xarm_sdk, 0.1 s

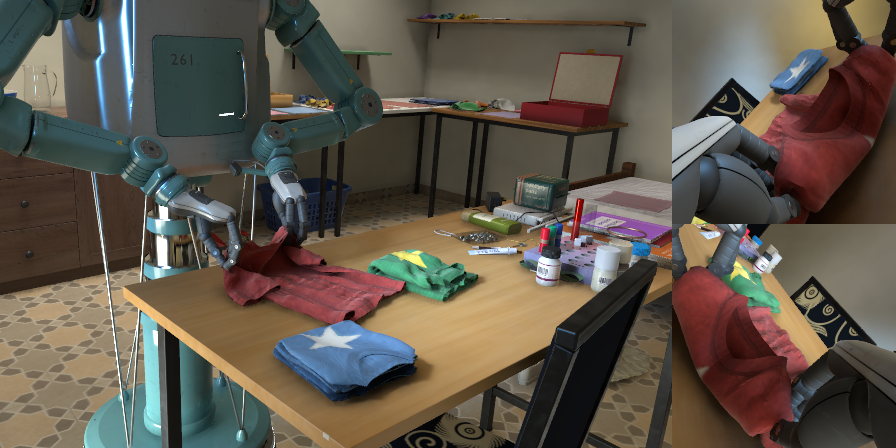R 348 -85 55, 17 12 -98, 79 57 21, 0, tips 11 46 122, 20 52 125, 4 56 126. L 310 93 55, 21 -4 -98, -96 20 -21, 0, tips 13 -46 122, 24 -52 124, 4 -56 125. Base. Camera 1267 -648 440, -71 64 -28, 66 75 4
right.set_servo_cartesian([347.7, -84.6, 54.8, 167.9, 0.0, 126.0])
right.set_gripper_position(0)
right.move_thumb(11.1, 46.3, 121.5)
right.move_index(19.8, 51.9, 124.7)
right.move_middle(4.1, 55.5, 125.9)
left.set_servo_cartesian([310.3, 92.9, 54.7, -167.8, -0.1, -101.7])
left.set_gripper_position(0)
left.move_thumb(12.9, -45.8, 121.9)
left.move_index(24.4, -51.9, 124.4)
left.move_middle(3.6, -56.0, 124.9)
base.move(0.0, 0.0, 0.0)

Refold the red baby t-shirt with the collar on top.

right.set_servo_cartesian([347.2, -84.9, 54.6, 167.9, -0.1, 126.0])
right.move_thumb(18.4, 69.2, 109.6)
right.move_index(19.3, 34.4, 116.0)
right.move_middle(4.9, 44.4, 120.2)
left.set_servo_cartesian([309.7, 92.6, 54.2, -167.8, -0.1, -101.7])
left.move_thumb(18.7, -69.2, 109.9)
left.move_index(19.2, -35.4, 115.8)
left.move_middle(4.5, -45.9, 119.9)
base.move(0.0, 0.1, 0.0)
